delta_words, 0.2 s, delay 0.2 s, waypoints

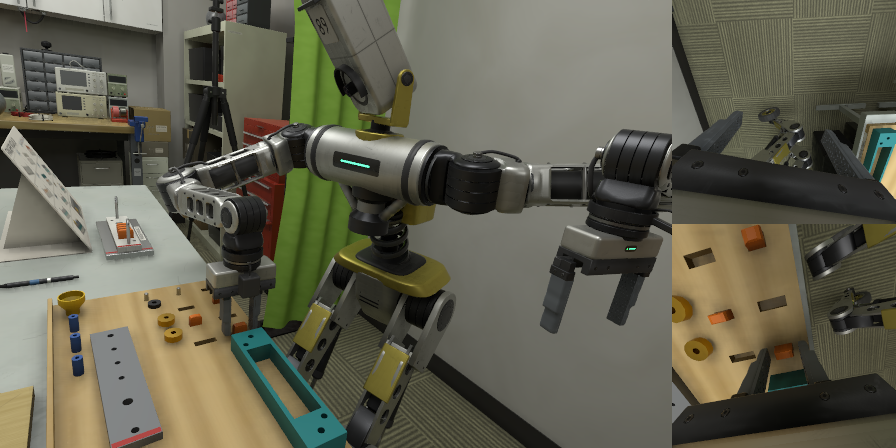R -132 406 627, 0 100 0, 83 0 56, 40. L 354 235 453, 0 100 0, -95 0 -32, 110. Base. Camera 441, 3 30 95, 99 -11 0

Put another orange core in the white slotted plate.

R down 4 tipaway 0 L right 0 B500500500
